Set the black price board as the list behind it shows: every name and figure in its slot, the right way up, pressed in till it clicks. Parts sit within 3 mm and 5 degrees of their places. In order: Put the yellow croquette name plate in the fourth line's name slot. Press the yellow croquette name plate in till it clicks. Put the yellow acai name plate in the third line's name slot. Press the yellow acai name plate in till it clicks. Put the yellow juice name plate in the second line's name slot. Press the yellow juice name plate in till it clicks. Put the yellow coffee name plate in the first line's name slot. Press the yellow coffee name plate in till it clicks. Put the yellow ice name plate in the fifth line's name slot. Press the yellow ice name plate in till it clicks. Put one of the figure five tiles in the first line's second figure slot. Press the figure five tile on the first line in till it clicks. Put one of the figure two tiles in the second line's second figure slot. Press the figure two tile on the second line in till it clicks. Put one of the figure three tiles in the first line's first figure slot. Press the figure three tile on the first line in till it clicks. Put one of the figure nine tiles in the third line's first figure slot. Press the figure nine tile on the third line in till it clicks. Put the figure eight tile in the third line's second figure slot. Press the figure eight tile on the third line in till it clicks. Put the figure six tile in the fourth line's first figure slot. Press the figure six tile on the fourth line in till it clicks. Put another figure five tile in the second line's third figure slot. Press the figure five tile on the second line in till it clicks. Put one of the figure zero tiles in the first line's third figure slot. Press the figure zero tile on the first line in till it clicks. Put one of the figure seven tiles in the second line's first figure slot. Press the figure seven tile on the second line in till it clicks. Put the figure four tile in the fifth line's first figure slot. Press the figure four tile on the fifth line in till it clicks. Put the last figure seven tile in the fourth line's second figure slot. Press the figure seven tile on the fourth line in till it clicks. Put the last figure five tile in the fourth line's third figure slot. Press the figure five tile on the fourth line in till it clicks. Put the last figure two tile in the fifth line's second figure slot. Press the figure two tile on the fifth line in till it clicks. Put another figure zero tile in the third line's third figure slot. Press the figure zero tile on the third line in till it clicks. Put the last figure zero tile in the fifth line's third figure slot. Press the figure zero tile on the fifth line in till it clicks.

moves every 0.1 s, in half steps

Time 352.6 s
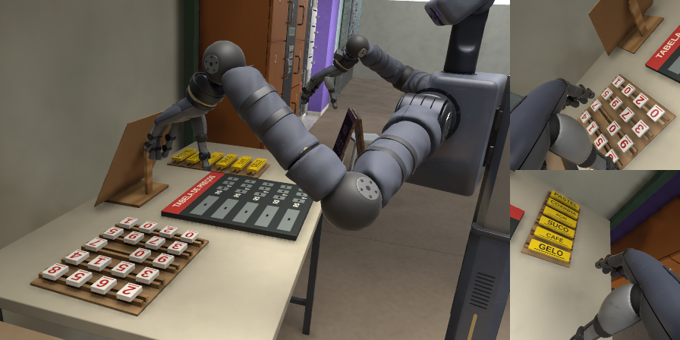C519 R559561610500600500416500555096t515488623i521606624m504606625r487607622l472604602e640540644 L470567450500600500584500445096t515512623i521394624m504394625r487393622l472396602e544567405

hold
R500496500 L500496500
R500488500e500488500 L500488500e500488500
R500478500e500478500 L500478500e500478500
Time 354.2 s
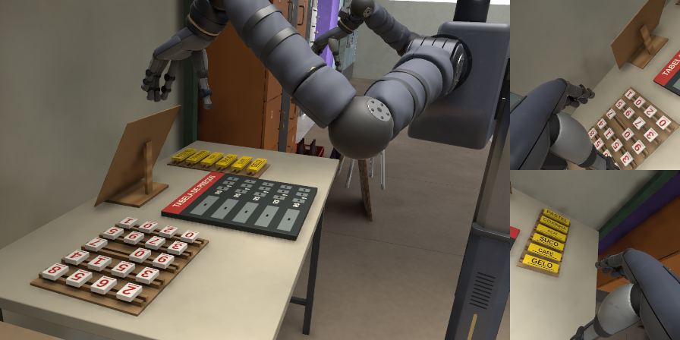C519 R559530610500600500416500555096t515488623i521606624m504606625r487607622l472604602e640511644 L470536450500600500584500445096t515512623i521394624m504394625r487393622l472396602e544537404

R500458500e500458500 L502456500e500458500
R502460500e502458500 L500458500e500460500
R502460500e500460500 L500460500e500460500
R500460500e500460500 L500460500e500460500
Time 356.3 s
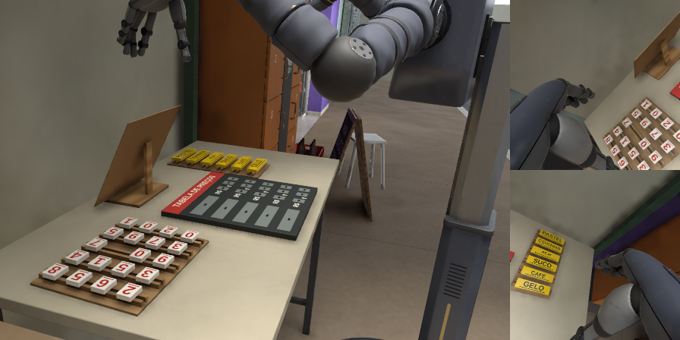C519 R537511617500600500414500550096t515488623i521606624m504606625r487607622l472604602e616490655 L457517452500600500586500450096t515512623i521394624m504394625r487393622l472396602e533517410

B558501521
L504498496 B554501521
B547501518
L506496498 B536501513
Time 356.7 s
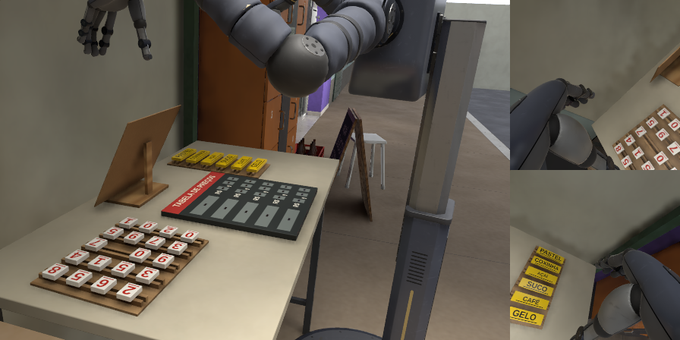C519 R509512623500600500411500545096t515488623i521606624m504606625r487607622l472604602e586490665 L439518453500600500589500455096t515512623i521394624m504394625r487393622l472396602e518517417

B522500508
hold
L512494497
hold
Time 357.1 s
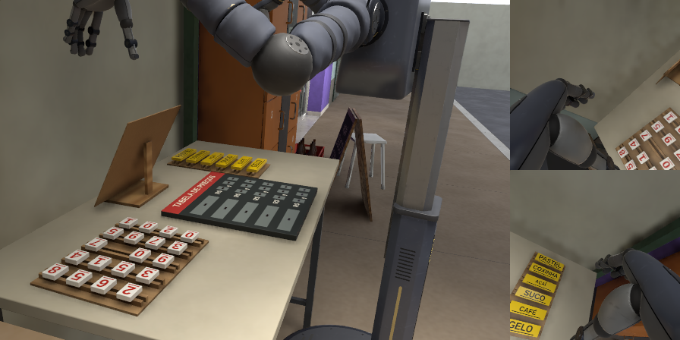C519 R502512624500600500410500544096t515488623i521606624m504606625r487607622l472604602e579490668 L435518454500600500590500456096t515512623i521394624m504394625r487393622l472396602e515517418

hold
hold
hold
hold
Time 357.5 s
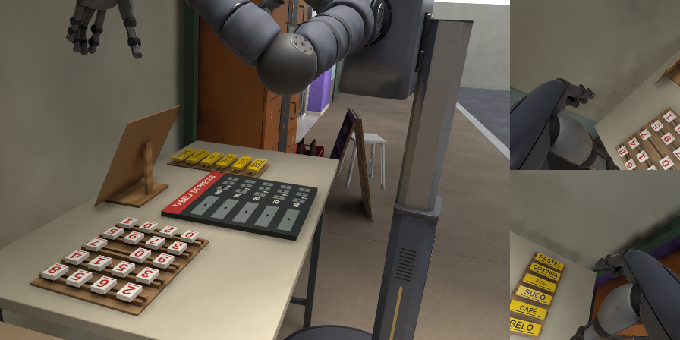C519 R503511624500600500410500544096t515488623i521606624m504606625r487607622l472604602e579490668 L436517453500600500590500456096t515512623i521394624m504394625r487393622l472396602e515517418

hold
hold
hold
R479510486494506496500
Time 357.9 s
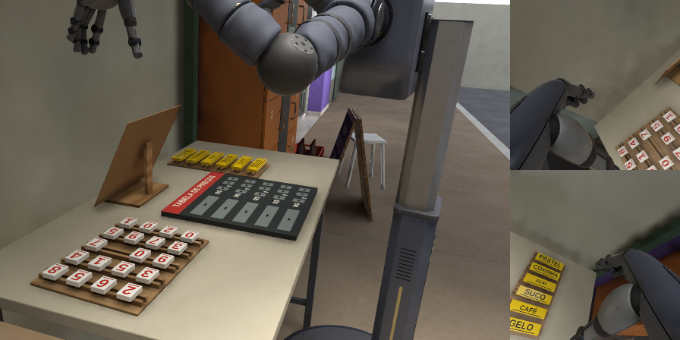C519 R504511624500600500410500544096t515488623i521606624m504606625r487607622l472604602e579490668 L436517453500600500590500456096t515512623i521394624m504394625r487393622l472396602e515517418

R454520471489512493500
R435528457485516489500
R426532448481520487500
R425534444479522488500
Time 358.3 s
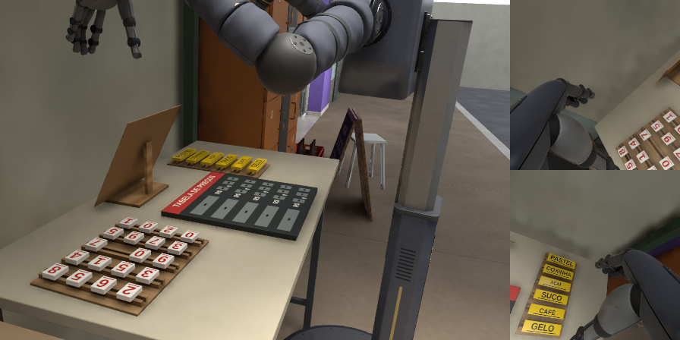C519 R491517615507599488416512553096t515488623i521606624m504606625r487607622l472604602e564492661 L436517453500600500590500456096t515512623i521394624m504394625r487393622l472396602e515517418

R425532444479522488500
R426532446479522488500
R426534448479522488500e431510443
R426534446479522490500e435508441
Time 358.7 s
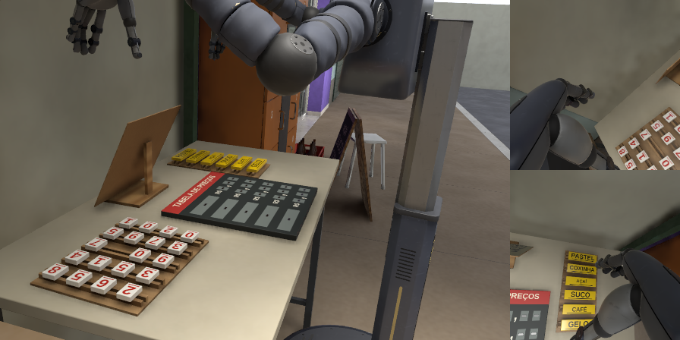C519 R475524602514595471428530563096t515488623i521606624m504606625r487607622l472604602e547495649 L436517453500600500590500456096t515512623i521394624m504394625r487393622l472396602e515517418

R426534446479522490500
R426534446481522487500
R426534446481522487500
R426536446479522490500
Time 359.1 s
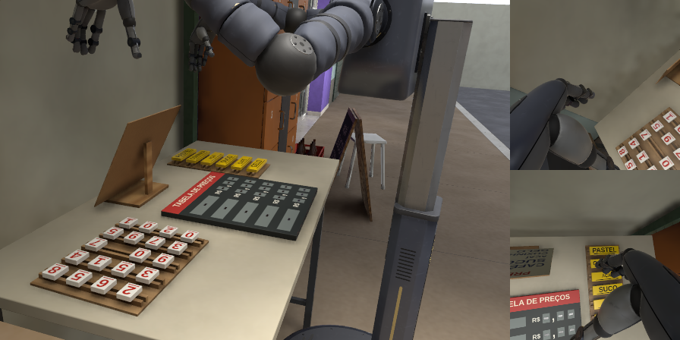C519 R458531589517587454443547568096t515488623i521606624m504606625r487607622l472604602e533497633 L436517453500600500590500456096t515512623i521394624m504394625r487393622l472396602e515517418

R428534447479522490500
R440526456483518491500e466490422
R458520469489514493500e477482438
R477508486496508498500e489486467
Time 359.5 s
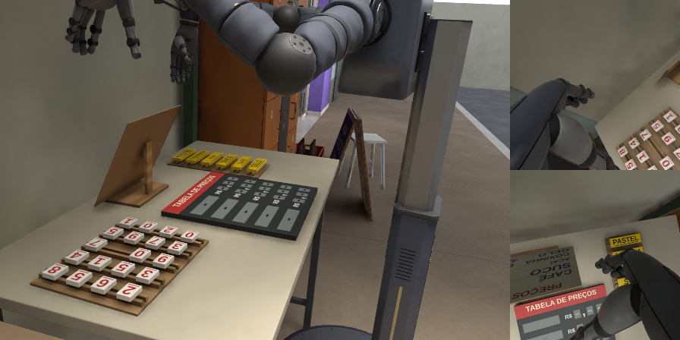C519 R445537579516579441457559568096t515488623i521606624m504606625r487607622l472604602e525496615 L436517453500600500590500456096t515512623i521394624m504394625r487393622l472396602e515517418

hold
hold
hold
hold
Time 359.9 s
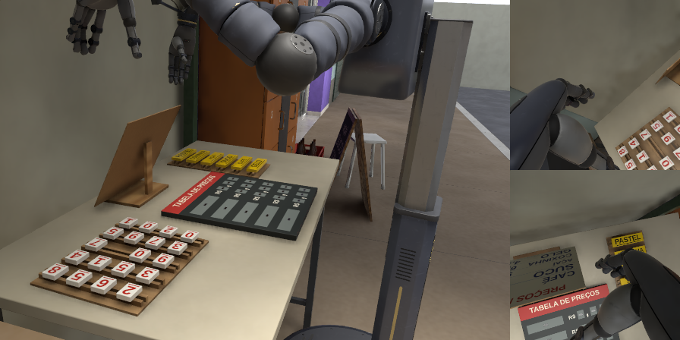C519 R444538578515579441457559568096t515488623i521606624m504606625r487607622l472604602e525496614 L436517453500600500590500456096t515512623i521394624m504394625r487393622l472396602e515517418

hold
hold
Ri501500500r500492501l500499501
Ri502500500m501500500r500462496l502480507
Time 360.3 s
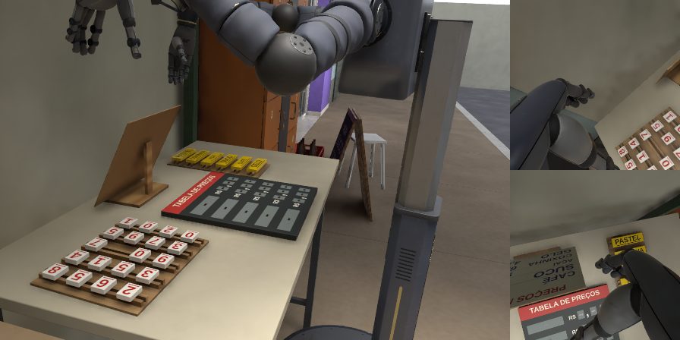C519 R444538578515579441457559568096t515488623i521606624m504606625r487605622l472604602e525496614 L436517453500600500590500456096t515512623i521394624m504394625r487393622l472396602e515517418

Rm502500500r502437471l505448498
Ri502500500m502500500r502447450l507438471
Rr502475452l505460452
Rr501496473l502487464
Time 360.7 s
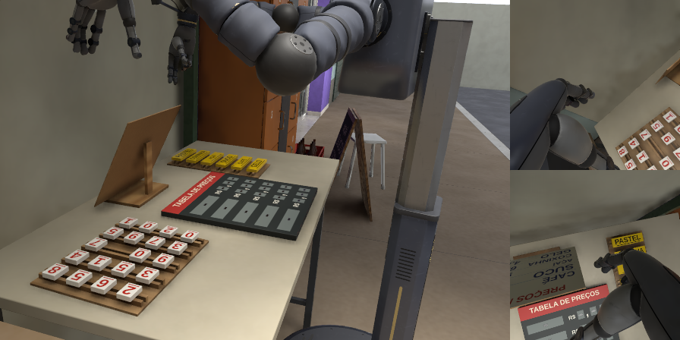C519 R444538578515579441457559568096t515488623i524605624m506606625r489540576l479538578e525496614 L436517453500600500590500456096t515512623i521394624m504394625r487393622l472396602e515517418

Rl500500483
hold
R503512510500496502500t500508501i500489501m500492500r500500499l500501497
R506532526505490508500t500512501i500485501m500488500
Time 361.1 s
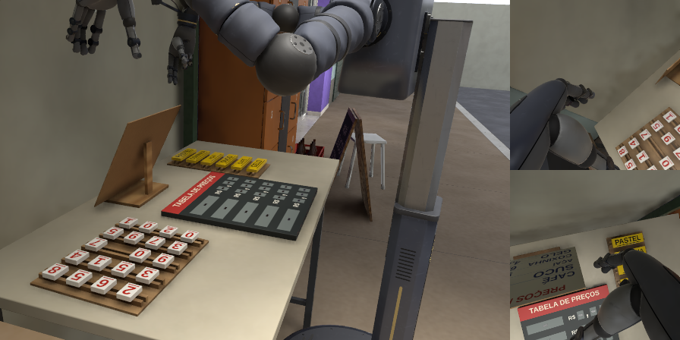C519 R444538579515579441456559568096t515490624i524602625m506604625r490540567l478539561e525496615 L436517453500600500590500456096t515512623i521394624m504394625r487393622l472396602e515517418

R509554543509486511500t500512501i500487500m500488500e520526551
R512570555511480515500t500512500i500489500m500488500e531536562
R513580561511478517500t500513500i500488500m500488500e537544563
R513582563512476519500t500513500i500488500m500488500e537544559
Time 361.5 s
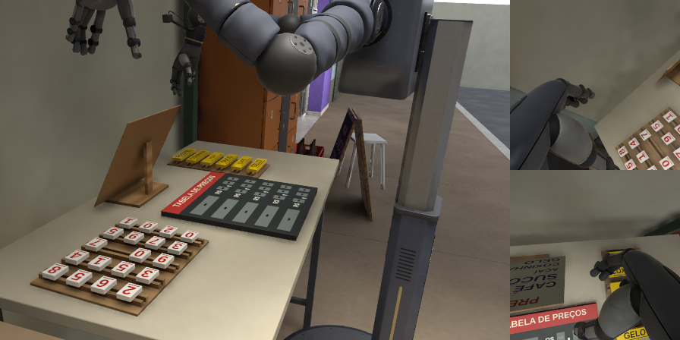C519 R446553590514585450441548565065t515506624i524584626m506588625r490540566l478539560e531504627 L436517453500600500590500456096t515512623i521394624m504394625r487393622l472396602e515517418

R513580561512476519500t500512500i500495500m500488500
R515580561513478519500t500504500i500495500m500495500
R515582561513478519500t500502500i500497500m500495500
R515582561512476519500t500499500i500499500m500499500
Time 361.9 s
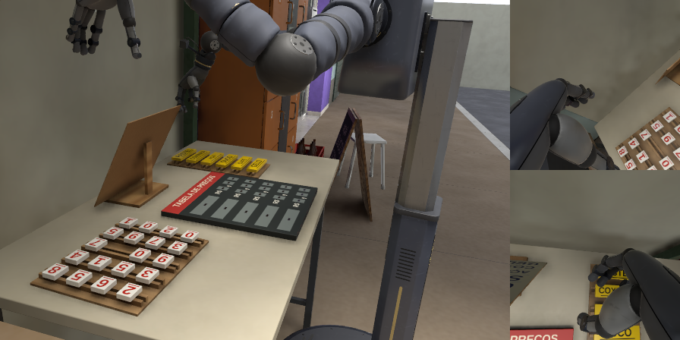C519 R449571604509591461424532556046t515515624i524576625m506578625r490540566l478539560e540514638 L436517453500600500590500456096t515512623i521394624m504394625r487393622l472396602e515517418

R515582563512476519500t501514498i499493499m500492498r500500498l501500499
R515582563513478519500t500503500i500499500m500499500r500500499l501500500e540534529
R515582561513478517500t501514498i499493499m500493499r500500499l501500499e536534521
R515580561511478517500t499495501i500503501m500503501r500500501l500499500e535536517
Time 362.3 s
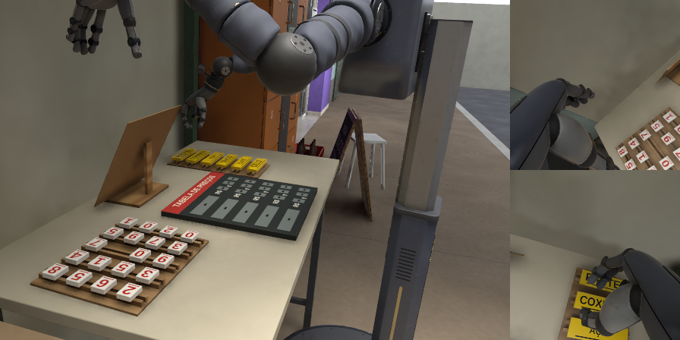C519 R452590618503596471412516544034t516523624i523572625m506573625r490540565l479539559e548522644 L436517453500600500590500456096t515512623i521394624m504394625r487393622l472396602e515517418

R515584559512478519500i500503500e533538512
R512586557512478519500
R511580545509484513500
R506566528505492508500l500501500
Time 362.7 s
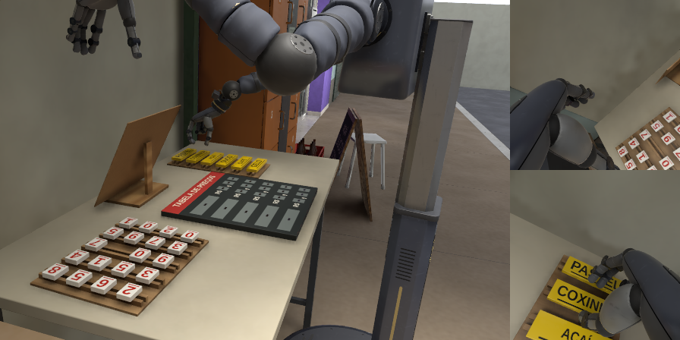C519 R455608631495597478405502530042t515519625i523575625m506575625r490540566l479538560e554531645 L436517453500600500590500456096t515512623i521394624m504394625r487393622l472396602e515517418

R501544510502496504500
R500520502
hold
hold
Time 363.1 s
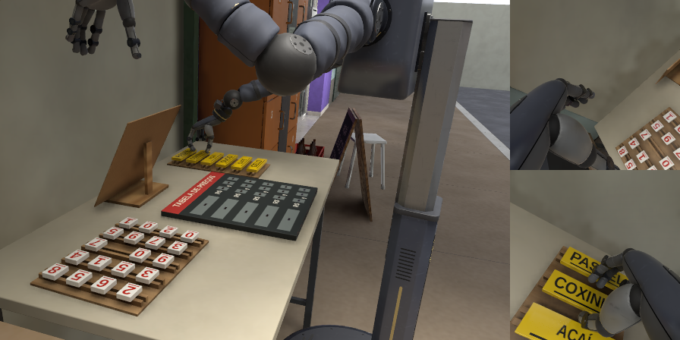C519 R455614632494598479404500528042t515518625i523575625m506576625r490540566l478539560e554534642 L436517453500600500590500456096t515512623i521394624m504394625r487393622l472396602e515517418

hold
hold
R496504500
R492508503
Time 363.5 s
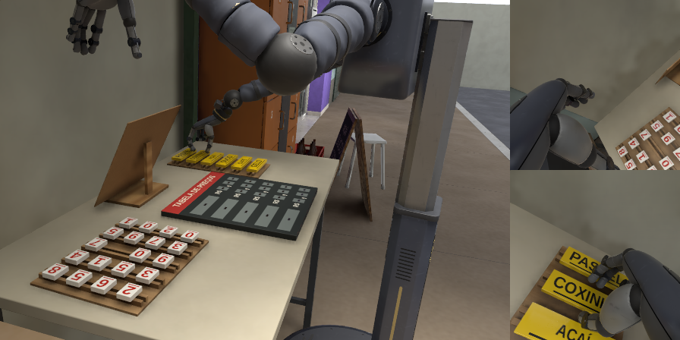C519 R455614632494598479404500528042t515518625i523575625m506576625r490540566l478539560e553534642 L436517453500600500590500456096t515512623i521394624m504394625r487393622l472396602e515517418

R494514502
R498518500
R502522500
R502520500
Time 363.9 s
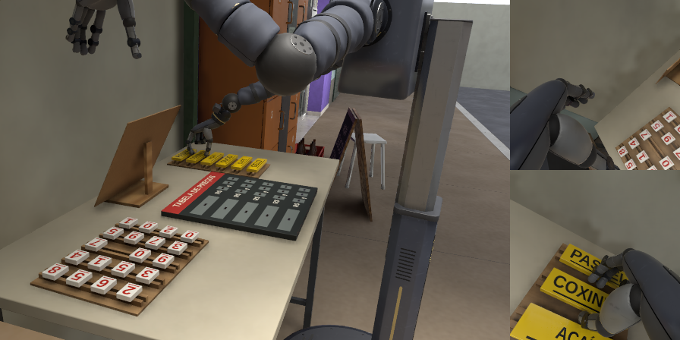C519 R454618632494598479404500528042t515518625i523575625m506576625r490540566l478539560e552536639 L436517453500600500590500456096t515512623i521394624m504394625r487393622l472396602e515517418

hold
hold
hold
hold
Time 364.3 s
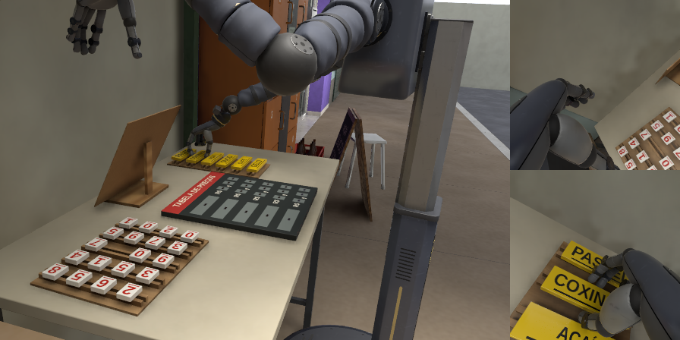C519 R454619632494598479404500529042t515518625i523575625m506575625r490540566l478539560e552536638 L436517453500600500590500456096t515512623i521394624m504394625r487393622l472396602e515517418

R500506500t500506500i500496500m500496500
hold
R502506500t500506499i500496500m500496500
R502500500t500500499i500499500m500501500
